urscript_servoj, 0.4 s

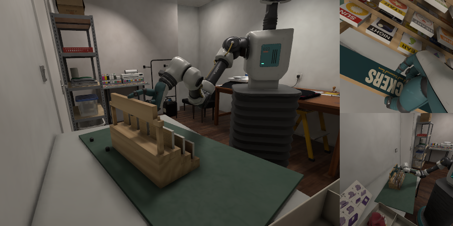R joints 28 28 95 -6 -86 -139, 546 -540 238, 67 -74 -7, -4 6 -100, 32, tips 14 15 124, 15 79 125, 7 45 63, -10 42 56, -22 41 51. Torso joints 395. Base. Camera 1102 -246 387, -92 -26 -29, -26 96 -4
servoj([0.4858, 0.4898, 1.6631, -0.1059, -1.5034, -2.4207])
rq_move(171)
set_thumb([0.014, 0.015, 0.124])
set_index([0.015, 0.079, 0.125])
set_middle([0.007, 0.045, 0.063])
set_ring([-0.010, 0.042, 0.056])
set_little([-0.022, 0.041, 0.051])
set_torso([0.395])
set_base([0.000, 0.000, 0.0000])

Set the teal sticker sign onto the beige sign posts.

servoj([0.4786, 0.4866, 1.6606, -0.1111, -1.4921, -2.4162])
rq_move(209)
set_thumb([0.016, 0.039, 0.119])
set_index([0.018, 0.055, 0.121])
set_middle([0.007, 0.044, 0.063])
set_ring([-0.011, 0.042, 0.056])
set_little([-0.021, 0.041, 0.051])
set_base([0.000, 0.000, 0.0003])
